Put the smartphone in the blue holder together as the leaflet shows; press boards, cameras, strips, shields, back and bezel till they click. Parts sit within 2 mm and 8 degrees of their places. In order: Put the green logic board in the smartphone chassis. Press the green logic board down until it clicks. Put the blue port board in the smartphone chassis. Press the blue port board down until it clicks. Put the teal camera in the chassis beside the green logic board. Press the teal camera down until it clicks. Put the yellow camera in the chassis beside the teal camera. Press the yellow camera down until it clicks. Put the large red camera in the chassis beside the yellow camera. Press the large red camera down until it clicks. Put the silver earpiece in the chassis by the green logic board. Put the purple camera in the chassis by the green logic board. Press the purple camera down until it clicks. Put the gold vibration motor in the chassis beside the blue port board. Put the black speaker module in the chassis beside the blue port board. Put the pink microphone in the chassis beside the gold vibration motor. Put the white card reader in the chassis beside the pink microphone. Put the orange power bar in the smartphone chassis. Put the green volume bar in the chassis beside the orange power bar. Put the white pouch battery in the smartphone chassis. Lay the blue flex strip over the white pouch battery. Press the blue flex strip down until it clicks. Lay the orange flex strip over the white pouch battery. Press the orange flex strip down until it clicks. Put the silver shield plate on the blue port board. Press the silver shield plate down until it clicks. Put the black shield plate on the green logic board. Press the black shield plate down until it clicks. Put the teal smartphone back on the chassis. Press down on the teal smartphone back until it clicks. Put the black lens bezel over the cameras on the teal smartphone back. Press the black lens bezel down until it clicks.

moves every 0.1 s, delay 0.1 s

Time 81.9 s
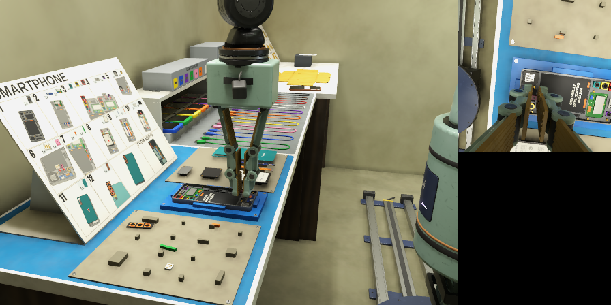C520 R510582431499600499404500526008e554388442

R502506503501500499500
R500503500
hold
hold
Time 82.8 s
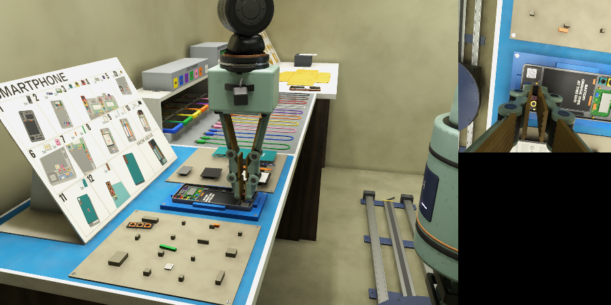C520 R510585433500600500404500526008e552390442

hold
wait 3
R500499500
R500497499
R497493494
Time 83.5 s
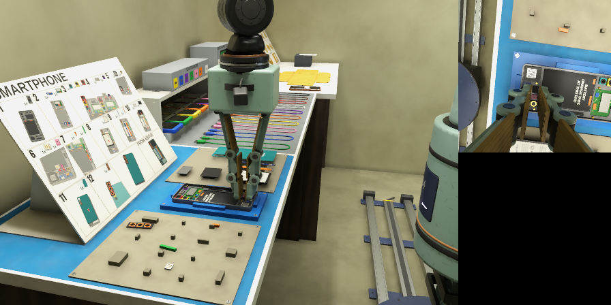C520 R510584433500600500404500526011e552390442

R492491487500500500507
R486491477
R481493468
R478495461
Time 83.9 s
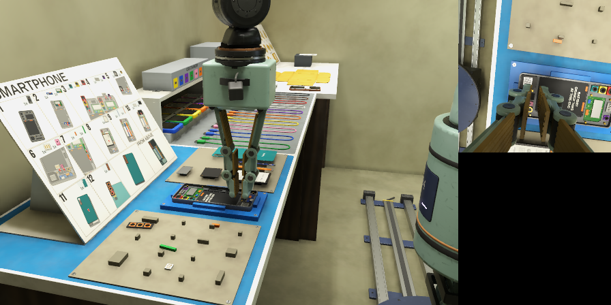C520 R507581428500600500404500526015e554389439

R475497457
R474499455
R474501454499501501500
R474503455
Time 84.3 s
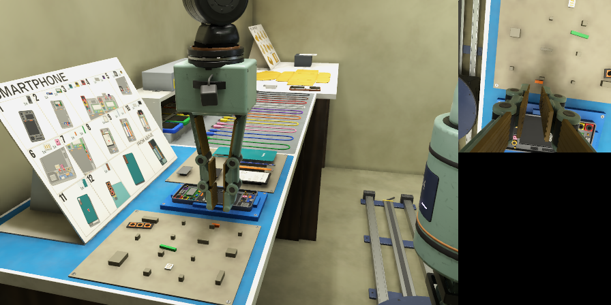C520 R497579410501600501404501526018e552392429

R474504455
R475506458
R477507462
R482509469498501501500
